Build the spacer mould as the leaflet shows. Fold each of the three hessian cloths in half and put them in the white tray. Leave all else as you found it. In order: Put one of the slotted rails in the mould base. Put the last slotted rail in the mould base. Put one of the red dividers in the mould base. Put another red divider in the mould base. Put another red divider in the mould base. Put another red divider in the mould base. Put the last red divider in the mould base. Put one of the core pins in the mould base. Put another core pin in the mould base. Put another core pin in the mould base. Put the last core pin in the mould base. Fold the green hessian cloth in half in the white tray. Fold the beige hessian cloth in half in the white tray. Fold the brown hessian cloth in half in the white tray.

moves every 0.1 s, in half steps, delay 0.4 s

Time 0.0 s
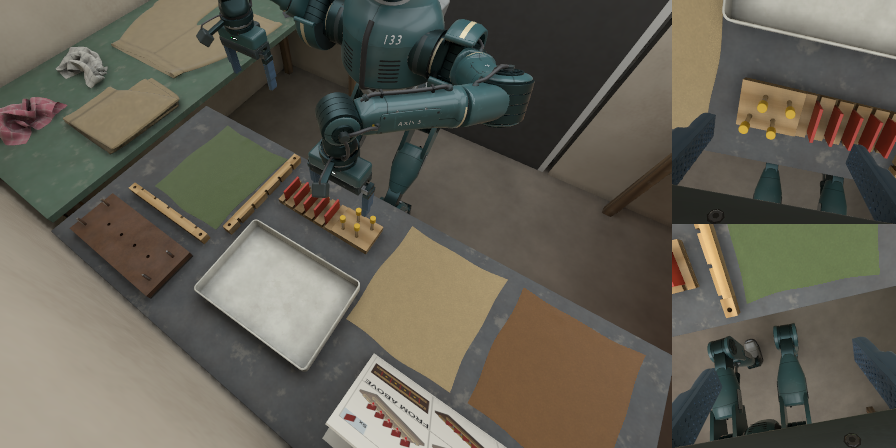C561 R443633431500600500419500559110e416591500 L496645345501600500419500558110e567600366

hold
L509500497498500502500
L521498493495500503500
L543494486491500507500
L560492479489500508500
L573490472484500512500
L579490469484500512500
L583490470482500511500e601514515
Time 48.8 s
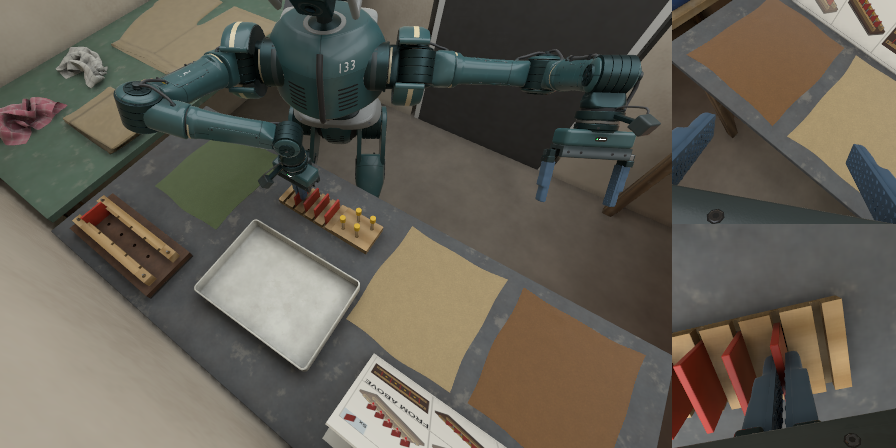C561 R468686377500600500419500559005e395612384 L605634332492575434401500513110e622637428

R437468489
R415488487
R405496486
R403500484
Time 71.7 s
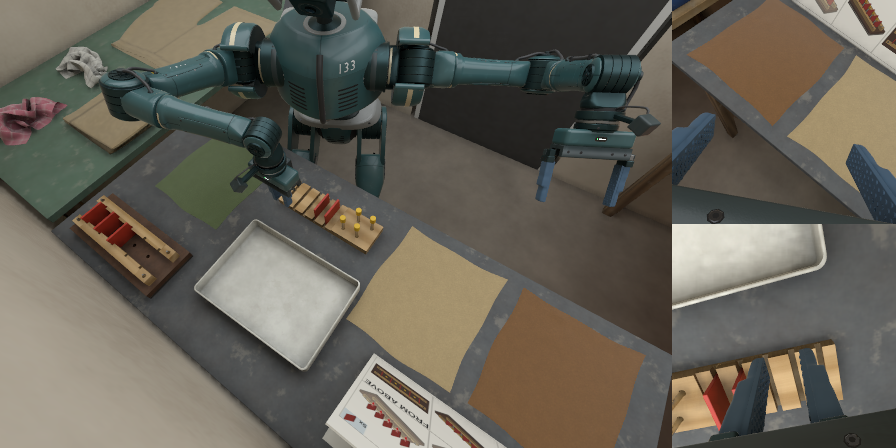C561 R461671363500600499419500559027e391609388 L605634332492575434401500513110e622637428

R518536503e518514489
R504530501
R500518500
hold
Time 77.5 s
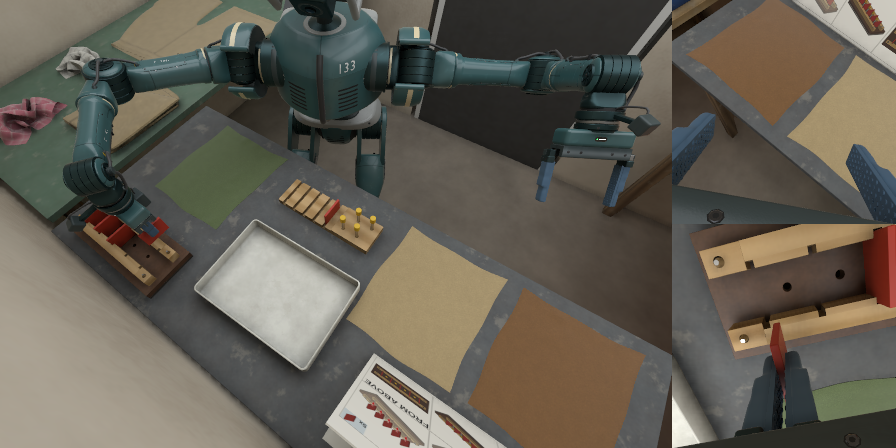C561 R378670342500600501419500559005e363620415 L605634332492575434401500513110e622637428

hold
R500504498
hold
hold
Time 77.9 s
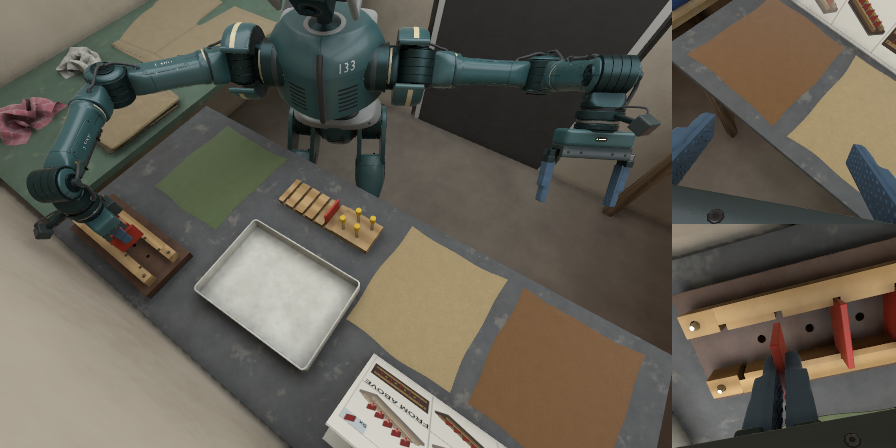C561 R365671339500600500420500560005e363621414 L605634332492575434401500513110e622637428

hold
R500504500
R500508500
R500510500
R500510500
R500508500
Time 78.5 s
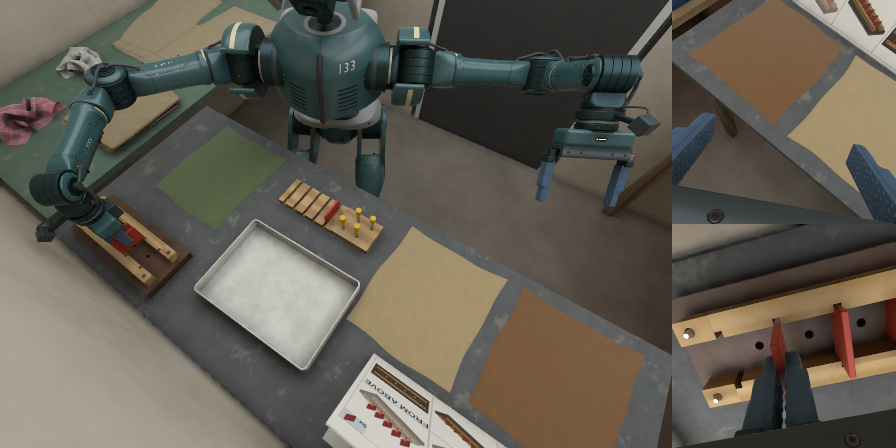C561 R364673339499600500420500560005e363622414 L605634332492575434401500513110e622637428

R500508500
R500508500
R500510500
R500510500
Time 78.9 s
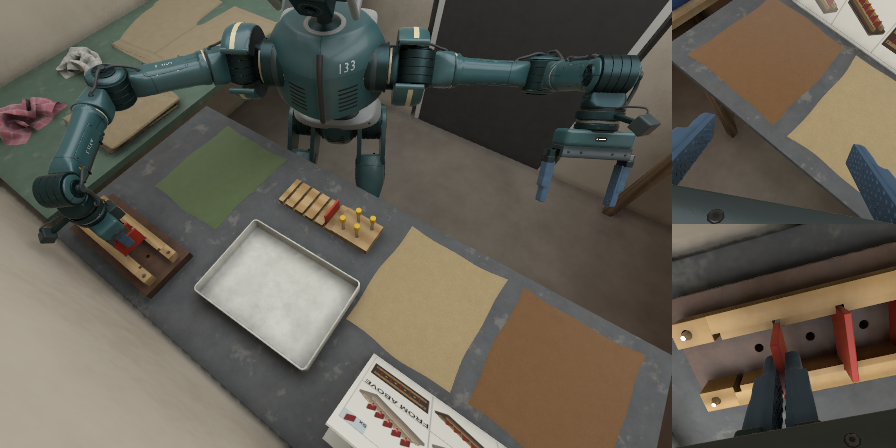C561 R364675339500600500420500560005e363623414 L605634332492575434401500513110e622637428

R500510500
R500508500
R500508500
R500510500
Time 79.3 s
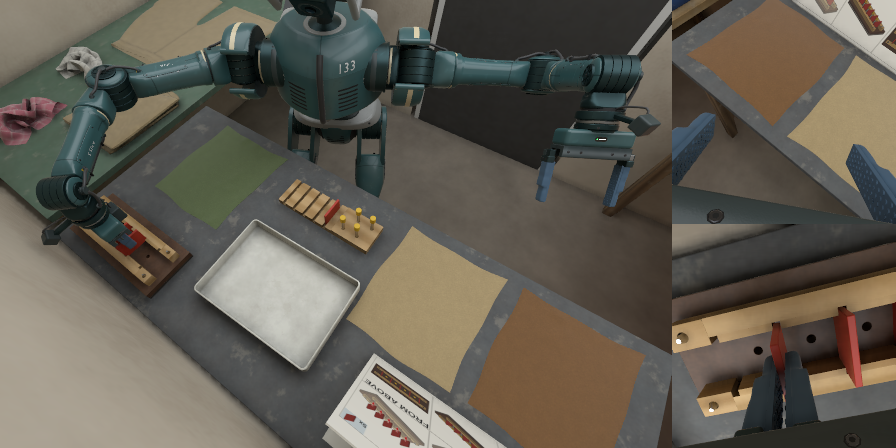C561 R364677339500600500420500560005e363623414 L605634332492575434401500513110e622637428

R500510500
R500510500
R500508500
R500508500
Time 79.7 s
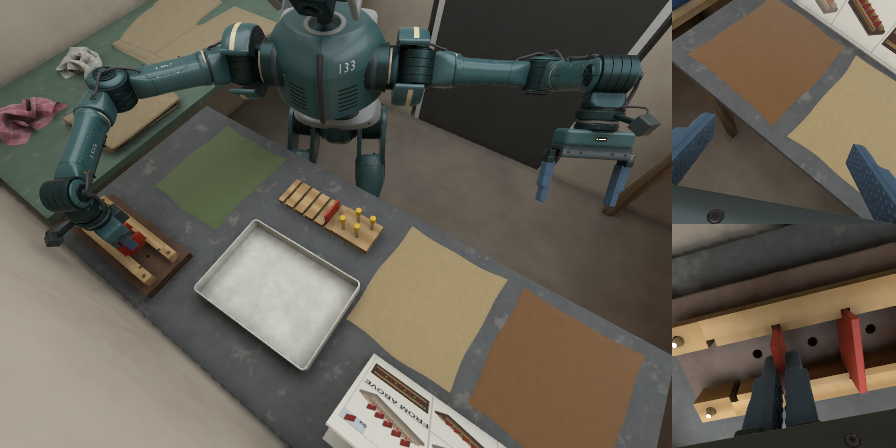C561 R364679339499600500420500560005e363624414 L605634332492575434401500513110e622637428

R500508500
hold
hold
R500506500500500500519
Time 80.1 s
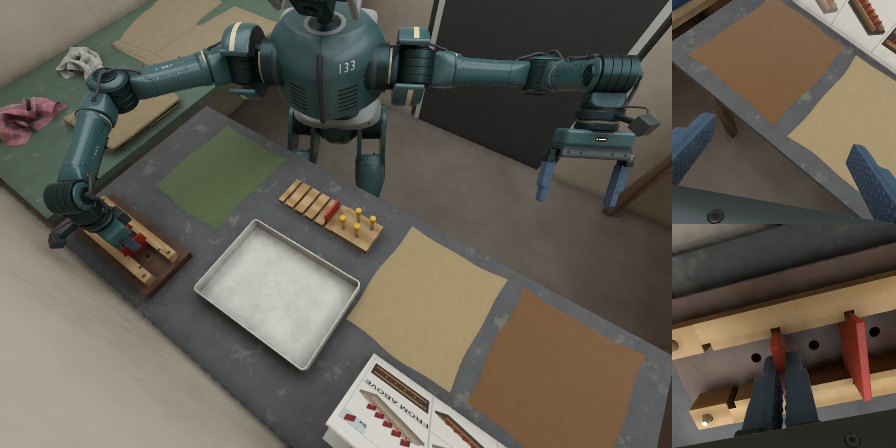C561 R364681339499600500420500560005e363625414 L605634332492575434401500513110e622637428

hold
hold
hold
R500498500
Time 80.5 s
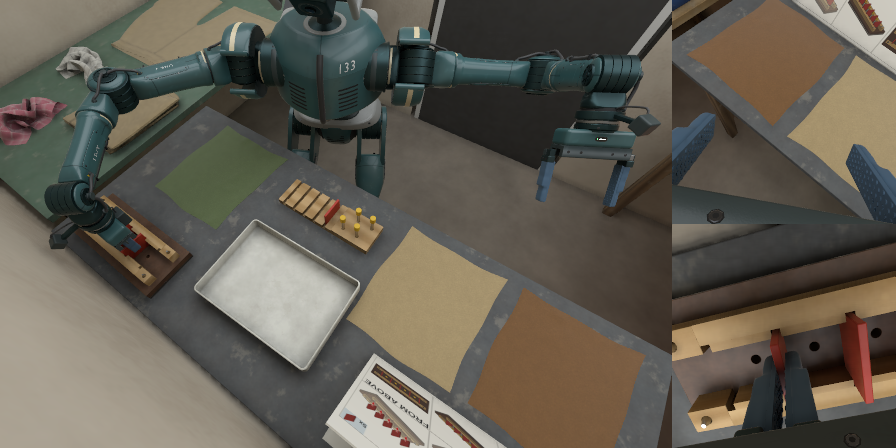C561 R364682339500600500420500560009e363625414 L605634332492575434401500513110e622637428

hold
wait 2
R500484500
R502468500500498500500e502482500
R508450501
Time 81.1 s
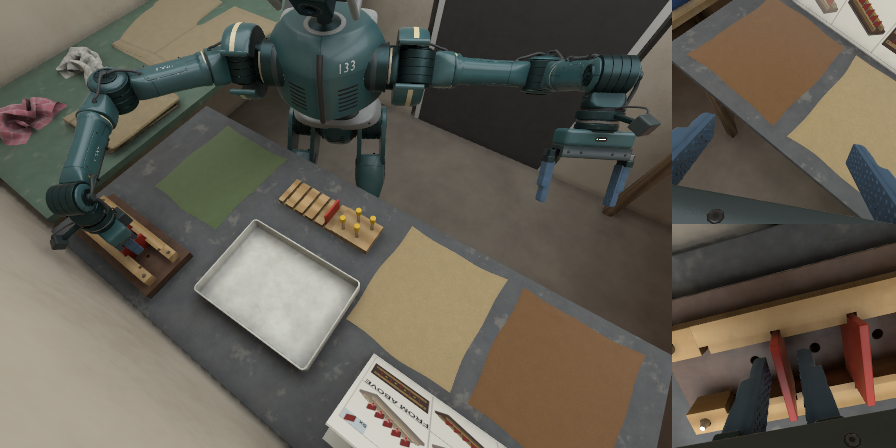C561 R364682339500600500420500560024e363625414 L605634332492575434401500513110e622637428

R520444503500498498500
R547458509
R577482513
R592496518
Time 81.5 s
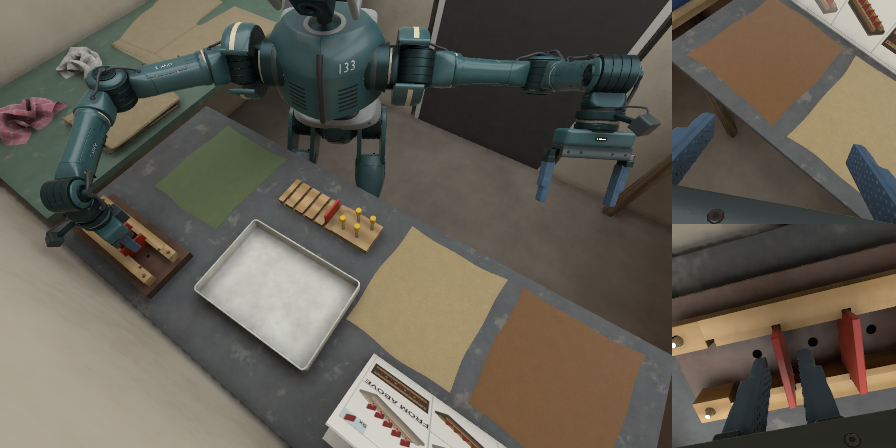C561 R365676339500600500420500559024e363622414 L605634332492575434401500513110e622637428

R596500518
R596500518
R596500518e510486485
R596500518
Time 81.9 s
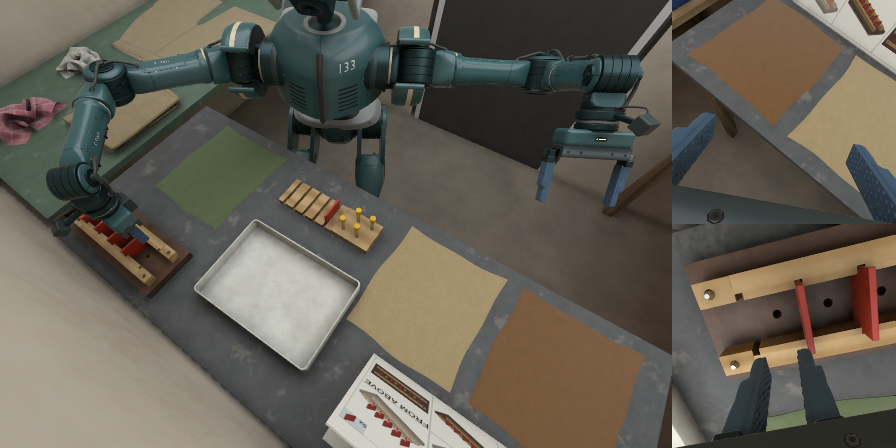C561 R376671341500600500419500559024e363620415 L605634332492575434401500513110e622637428

R596498518
R595500516
R597500516
R596500518
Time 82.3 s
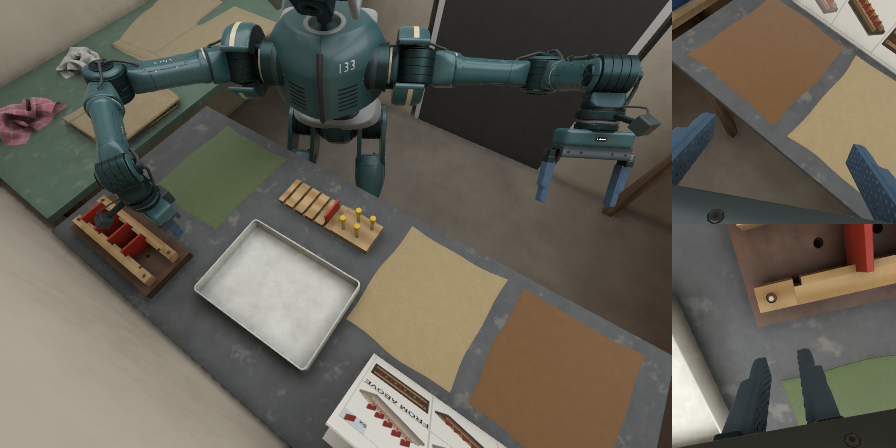C561 R396671345500600500419500559024e364619414 L605634332492575434401500513110e622637428

R596500518e532480464
R596500518
R594500518
R594500518
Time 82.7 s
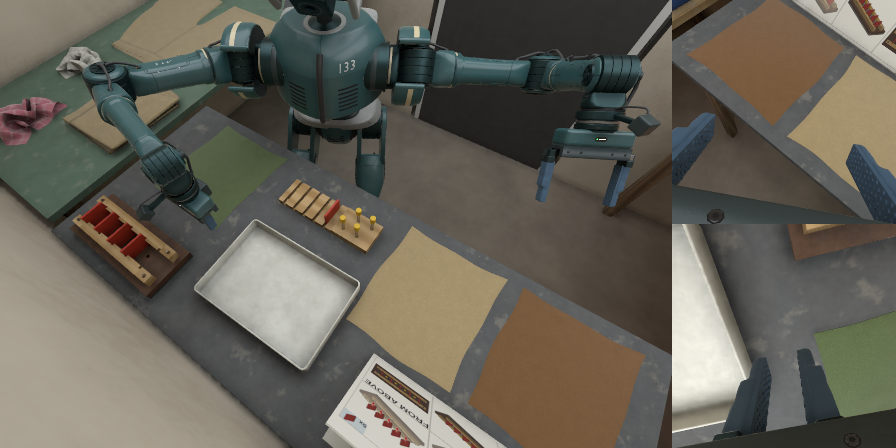C561 R416671348500600500419500559024e368617408 L605634332492575434401500513110e622637428

R596500518
R594498518
R594500518e561484457
R597500516e567484457
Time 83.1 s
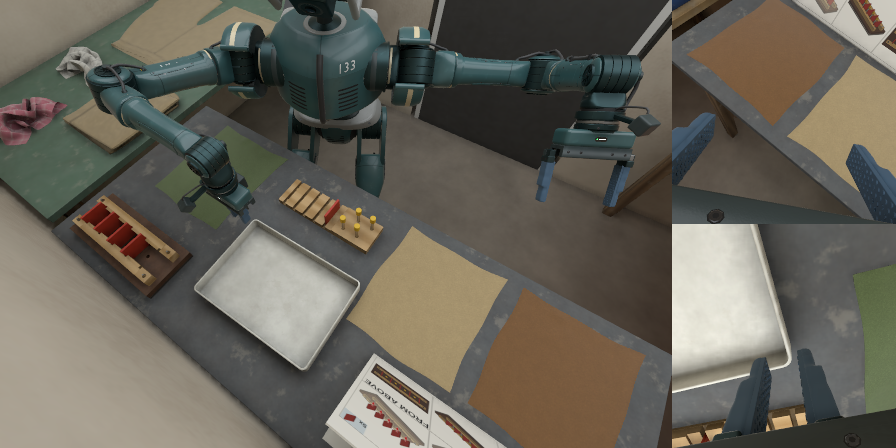C561 R438671353500600500419500559024e378613397 L605634332492575434401500513110e622637428

R597500516502498500503e571484460
R596500518
R594498518500500498500
R595500516
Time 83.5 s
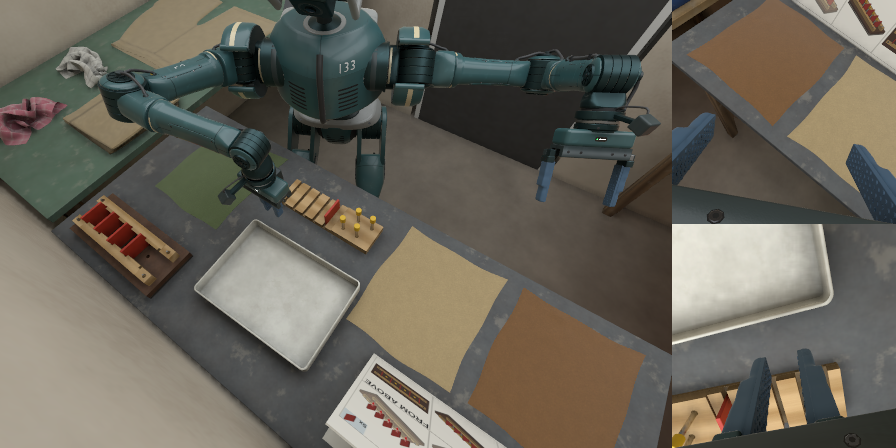C561 R456671356500600500419500559024e387611390 L605634332492575434401500513110e622637428

R589504515
R565518512
R539530508
R518536505
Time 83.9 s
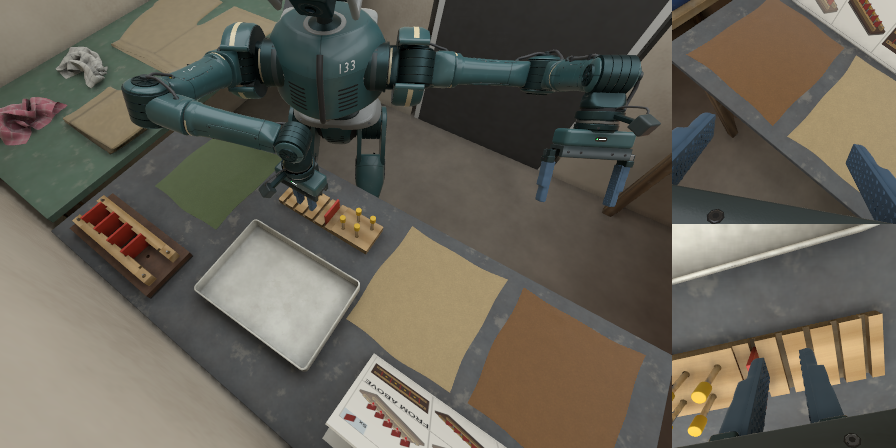C561 R479670360500600500419500559027e407608381 L605634332492575434401500513110e622637428

R506530501
R500518500
hold
hold
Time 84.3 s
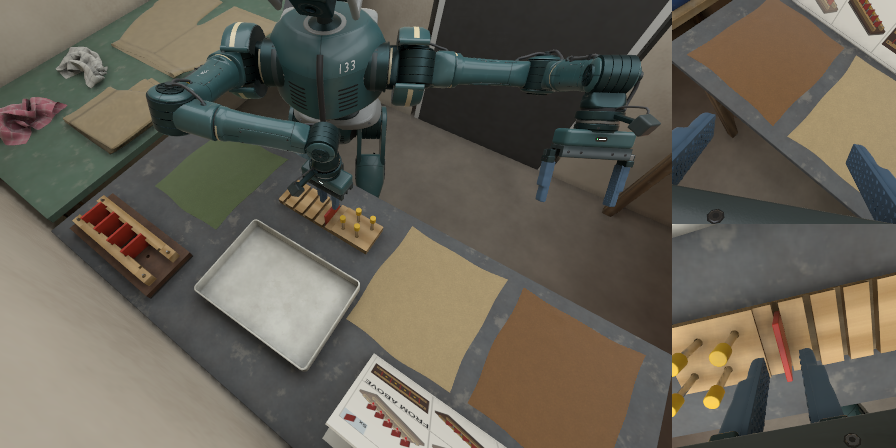C561 R488675362500600500419500559027e415609378 L605634332492575434401500513110e622637428

R500506500
R498512500
R498520500
R498526498500500502500
R500528500
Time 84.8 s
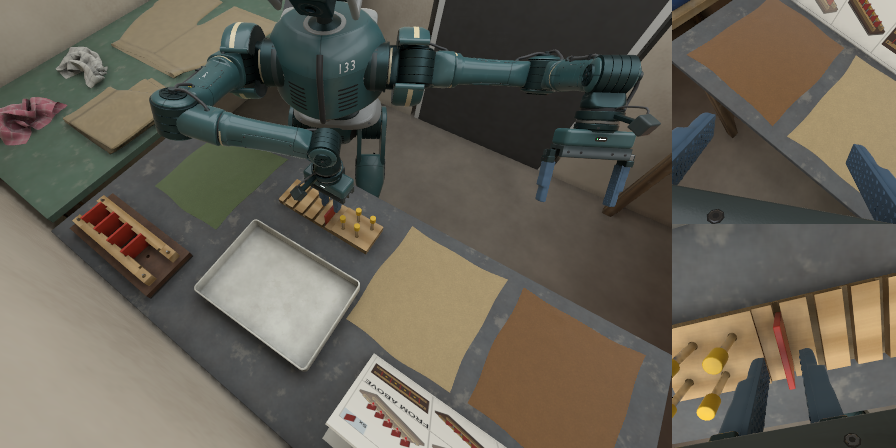C561 R488678362501600500419500559027e416612377 L605634332492575434401500513110e622637428

R500524500
R500518500
R500512498
R500506500
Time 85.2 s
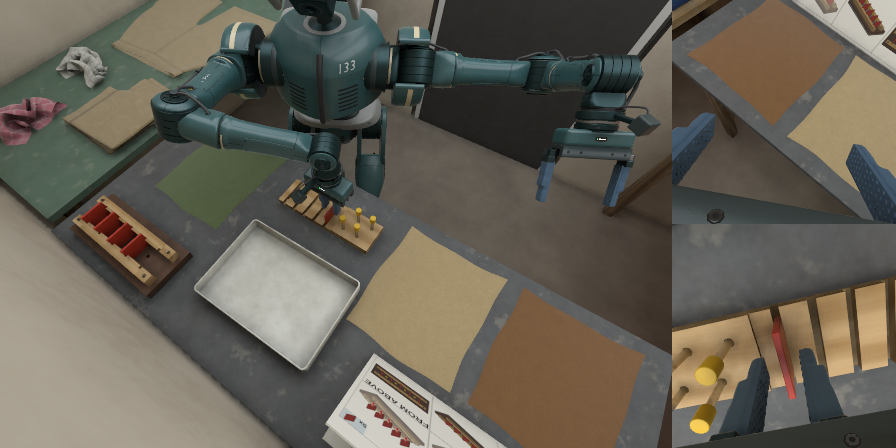C561 R488682362500600500419500559027e416613376 L605634332492575434401500513110e622637428

hold
hold
hold
R500500500500500500473
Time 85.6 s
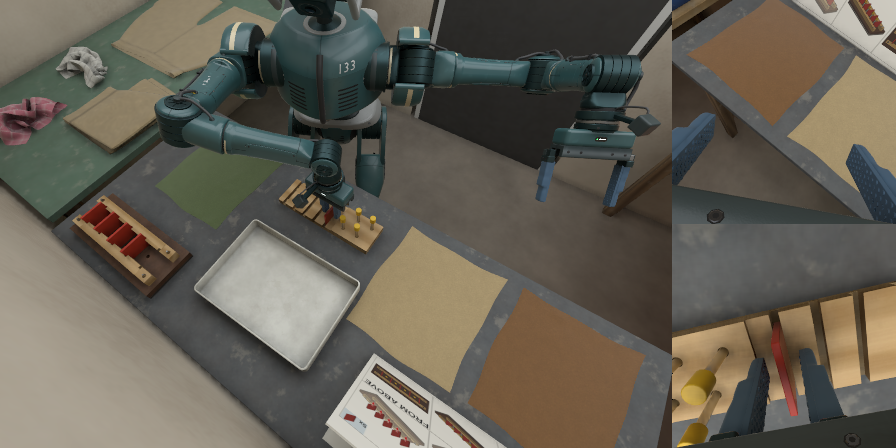C561 R488686362500600500419500559027e416615376 L605634332492575434401500513110e622637428

hold
hold
hold
hold
hold
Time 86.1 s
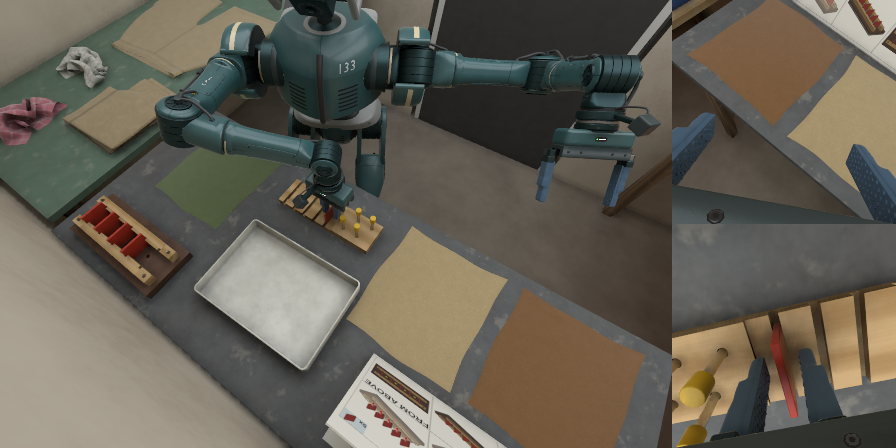C561 R488686362500600500419500559017e416615376 L605634332492575434401500513110e622637428

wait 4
R500484500e499486504
R500466498e499478506
R498444498e495470509
R492434497e486470512
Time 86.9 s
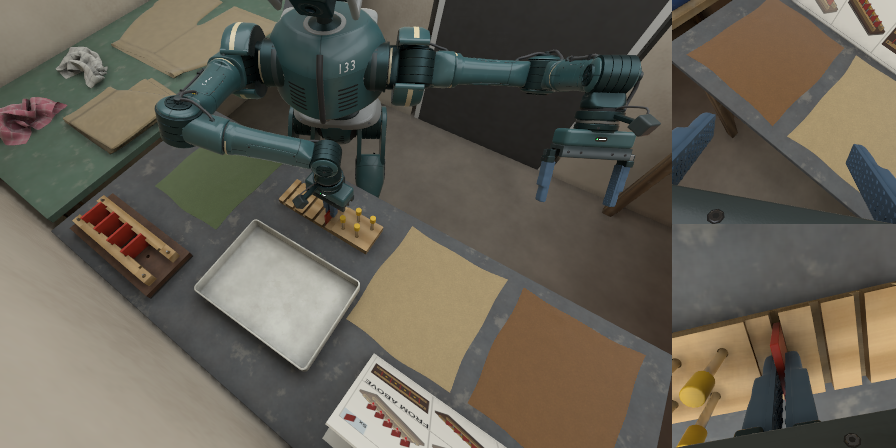C561 R488686362500600500419500559005e416615376 L605634332492575434401500513110e622637428

R465448489e467478515
R438468481e442490520
R418488478e428500524
R409496474e425504527
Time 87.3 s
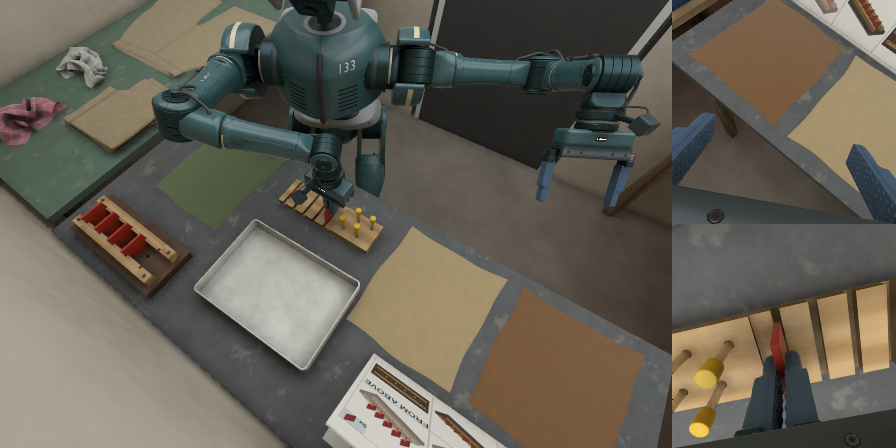C561 R488680362500600500419500559005e416612377 L605634332492575434401500513110e622637428

R405500474e427508530
R407498474e431510532
R407498474e434510535
R407500474e440510536
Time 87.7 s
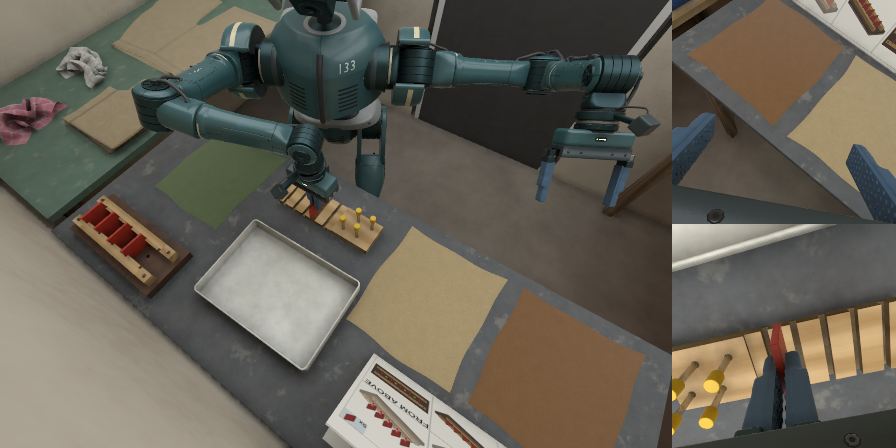C561 R475672358500600500419500559005e402609382 L605634332492575434401500513110e622637428

R405500474e444510538
R405498474500502500500e448512539
R407496474e452514537
R407498474e458510536
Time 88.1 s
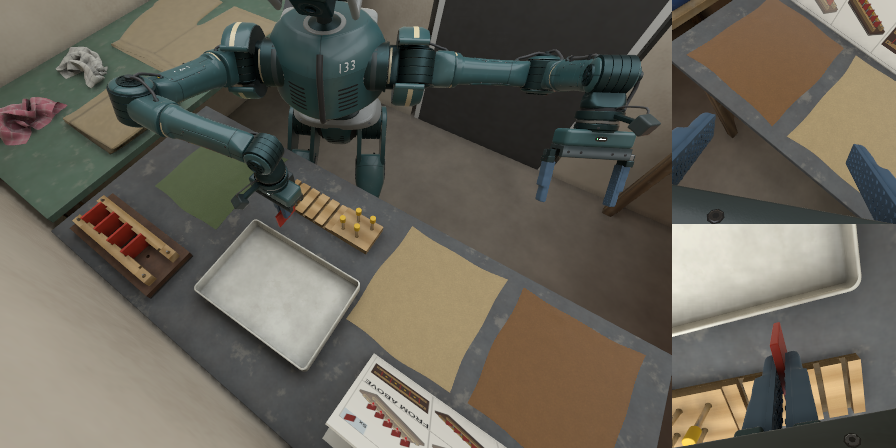C561 R458671353500600500419500559005e391611387 L605634332492575434401500513110e622637428

R407500474
R405498472
R405498474
R407498474
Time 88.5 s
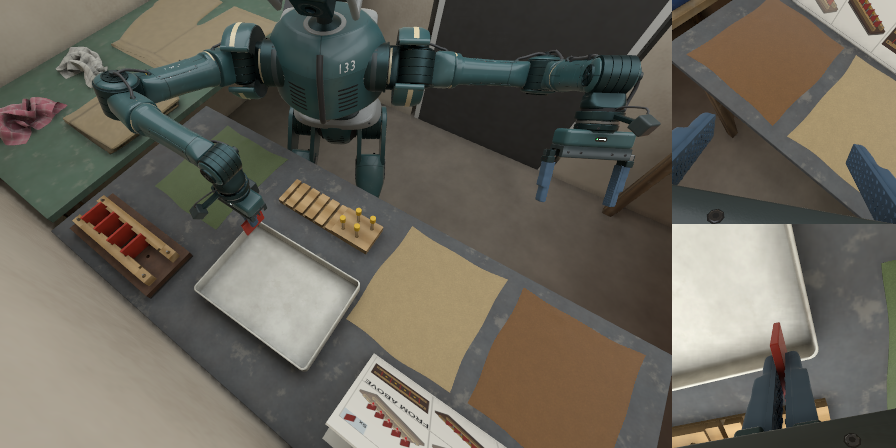C561 R438671348501600500419500559005e380613395 L605634332492575434401500513110e622637428

R407498474
R405498474
R407500474e490500513
R407500474
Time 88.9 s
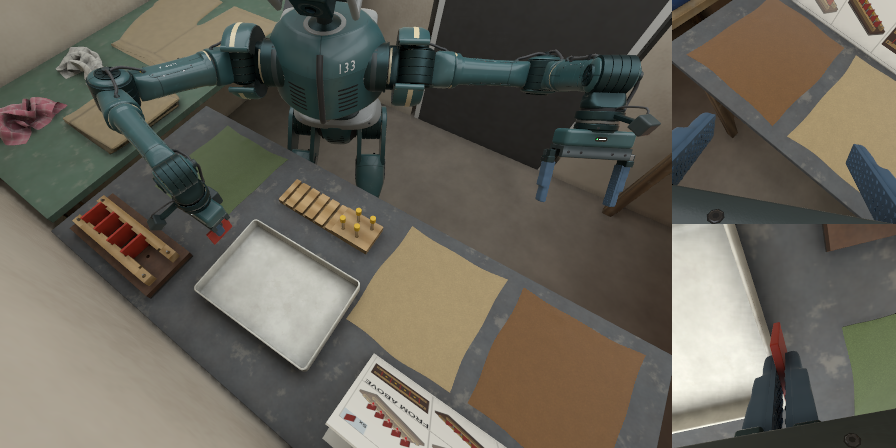C561 R418671342501600500419500559005e373616402 L605634332492575434401500513110e622637428

R405498474
R409500474
R422502478
R442508483
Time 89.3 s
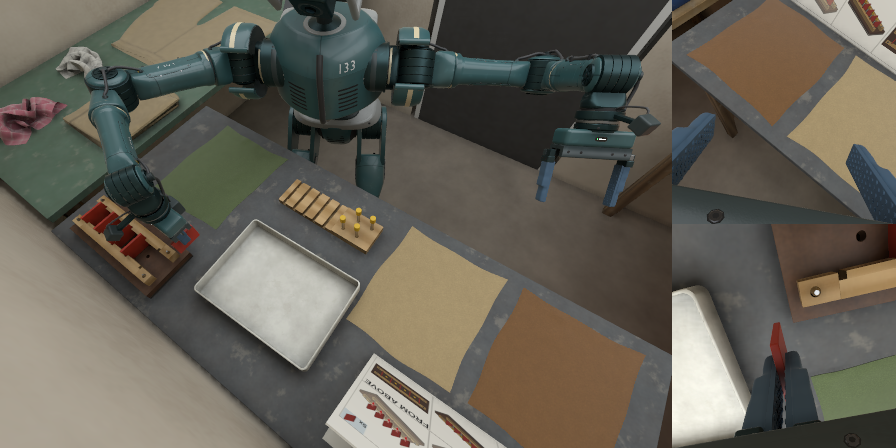C561 R396671336501600501419500559005e369618406 L605634332492574434401500513110e622637428

R467516491
R484520496
R496514499
hold
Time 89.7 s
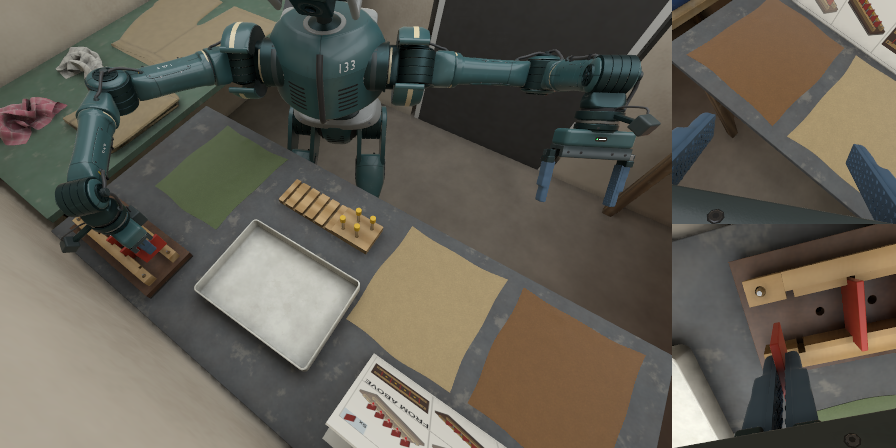C561 R380671332501600501419500559005e369619406 L605634332492575434401500513110e622637428

hold
hold
R500502498
R500504498
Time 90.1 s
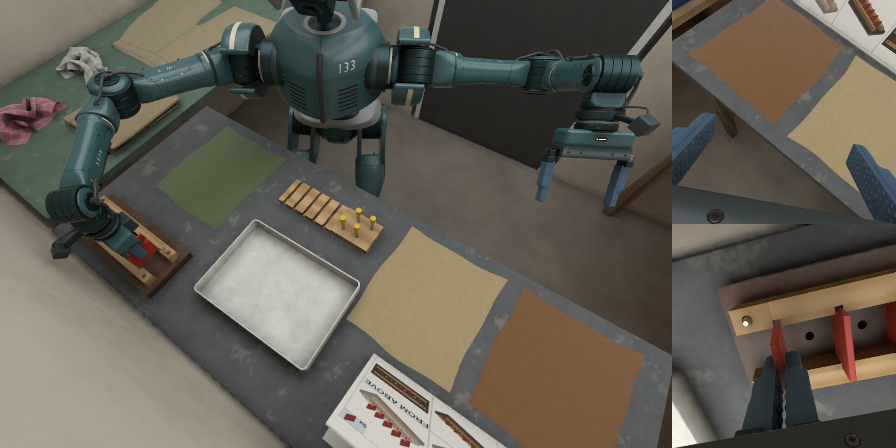C561 R375674330500600501419500559005e369621405 L605634332492575434401500513110e622637428

R500508500
R500508500
R500510502
R500508500
R500508500
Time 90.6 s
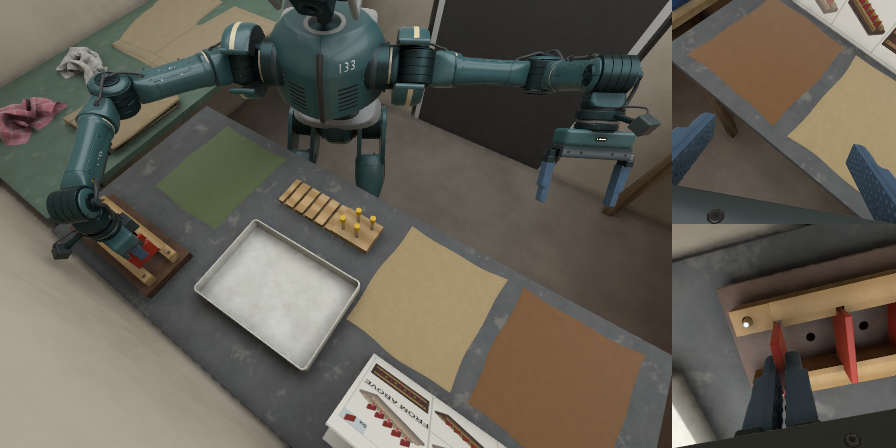C561 R375674330500600500419500559005e369621405 L605634332492575434401500513110e622637428

R500508500
R500508500
R500508500
R500508500
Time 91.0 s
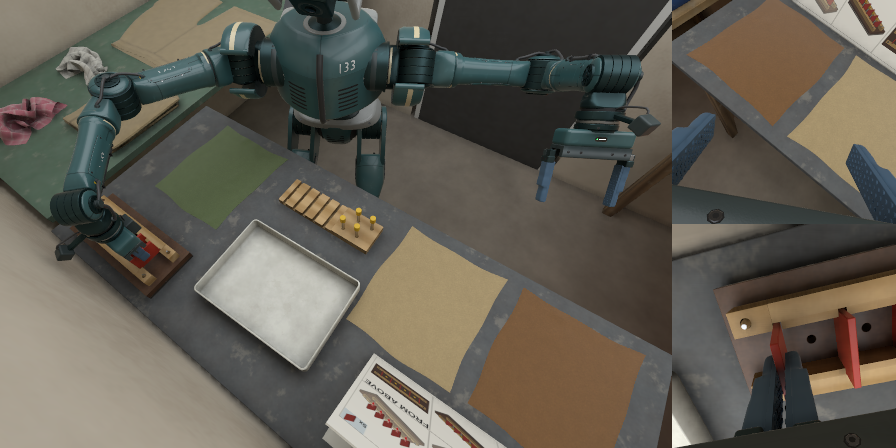C561 R375676330500600500419500559005e369622405 L605634332492575434401500513110e622637428

R500510500
R500510500
R500508500
R500508500
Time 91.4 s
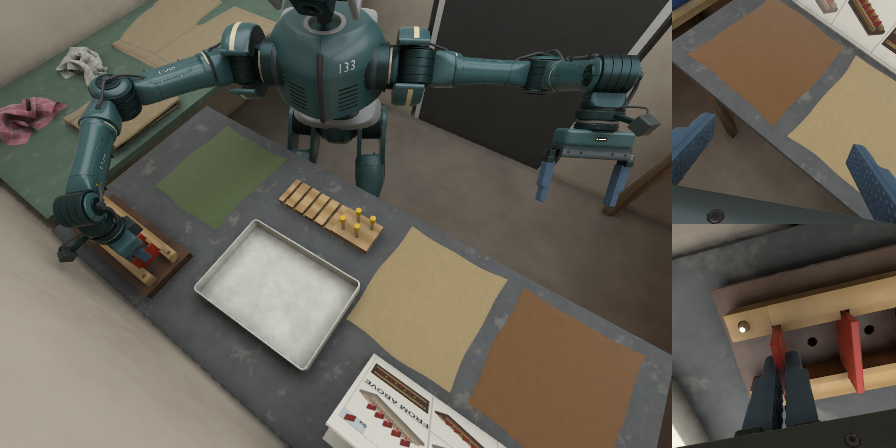C561 R375678330500600501419500559005e369622405 L605634332492575434401500513110e622637428

R500508500
R500508500
R500508500
R500506500
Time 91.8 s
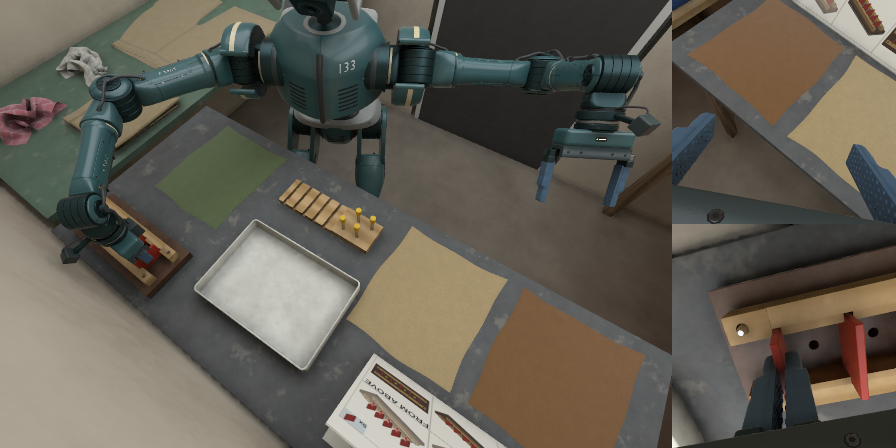C561 R375680330500600500419500559005e369623405 L605634332492575434401500513110e622637428

hold
hold
R500500500
hold
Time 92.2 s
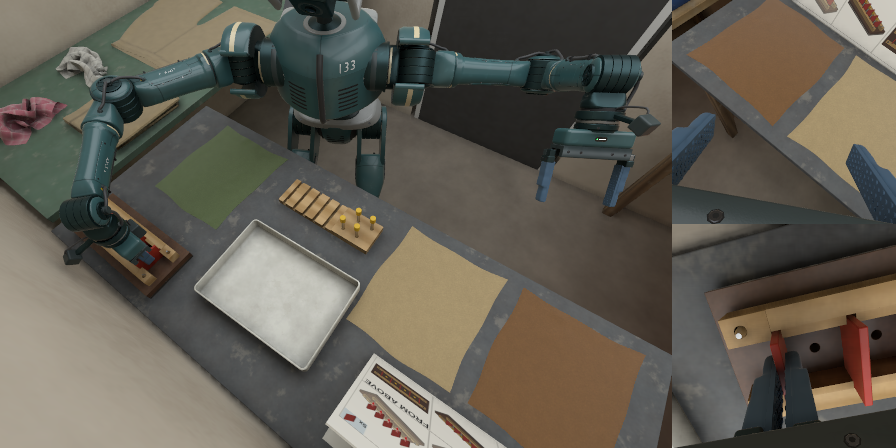C561 R375681330500600500419500559005e369624405 L605634332492574434401500513110e622637428

hold
hold
R500502500500500500519
hold
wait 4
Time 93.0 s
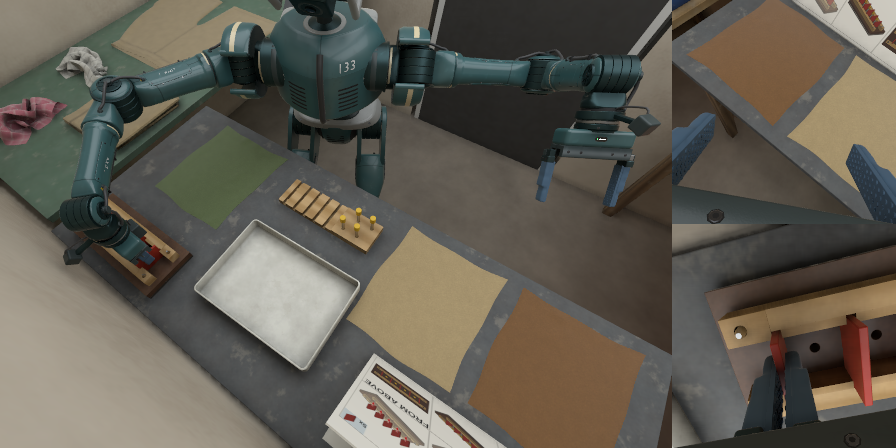C561 R375681330500600500419500559009e369624405 L605634332492575434401500513110e622637428

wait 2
R500484500
R500468500
R504446501
R512438502
R540450506
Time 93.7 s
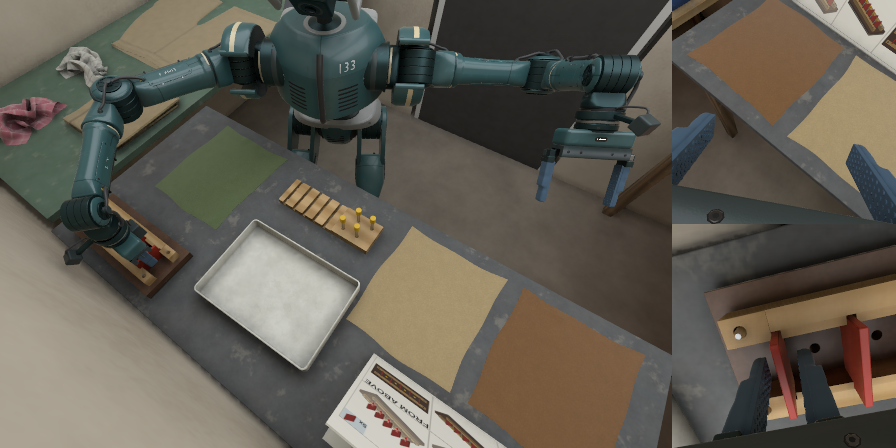C561 R375681330500600500419500559024e369624405 L605634332492575434401500513110e622637428

R571474513
R591492516
R599498517500500500500
R599500517e512486490
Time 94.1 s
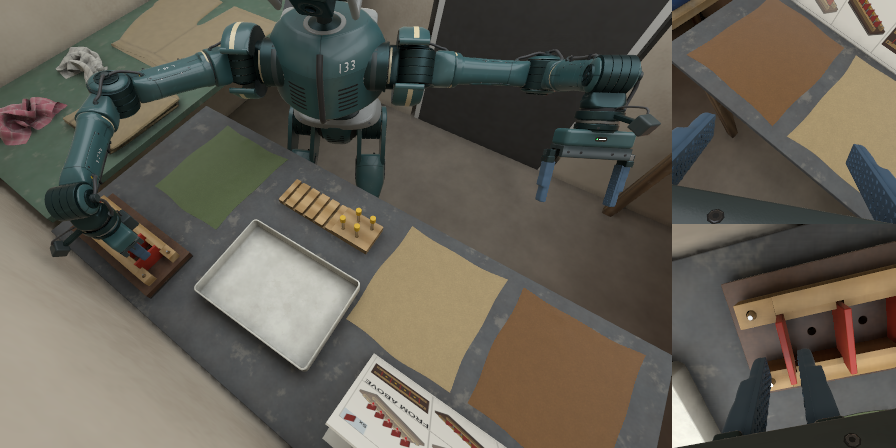C561 R377670331500600500419500559024e369620405 L605634332492575434401500513110e622637428

R601500517
R601500517
R601500517500498498503
R601500517
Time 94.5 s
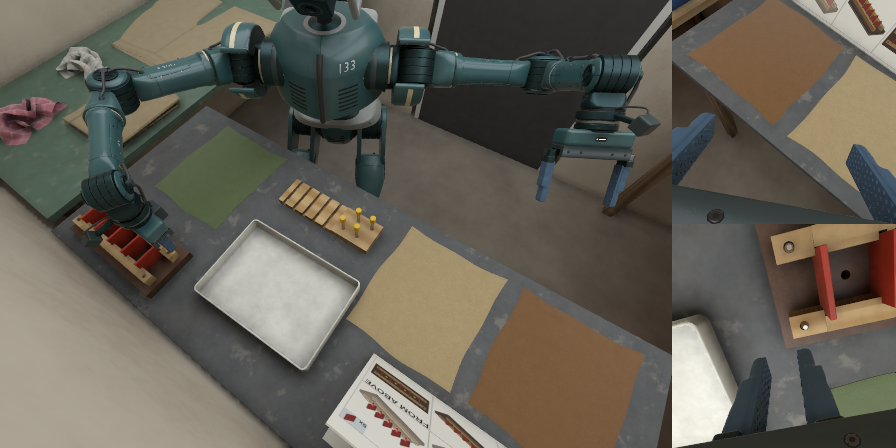C561 R396669334500600500419500559024e370618404 L605634332492575434401500513110e622637428

R599500517
R601500515
R601500517e544484464
R601500517e548482465
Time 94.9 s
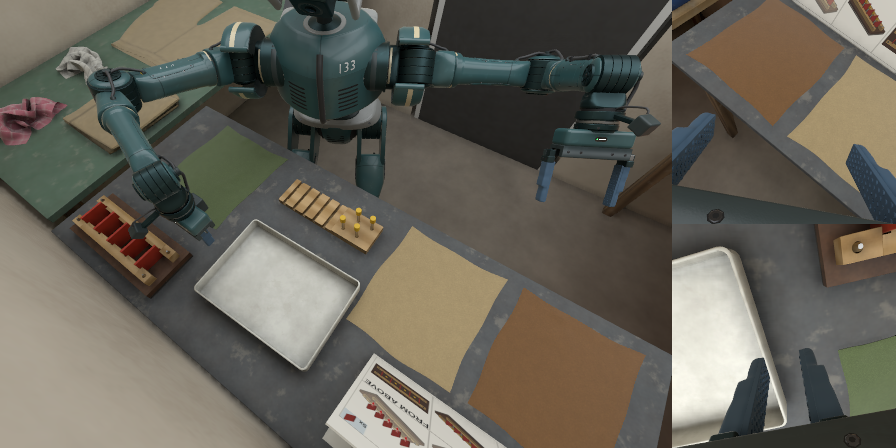C561 R419668338500600500419500559027e376616399 L605634332492575434401500513110e622637428

R599500517
R599500517
R599500517500500500503
R599500517
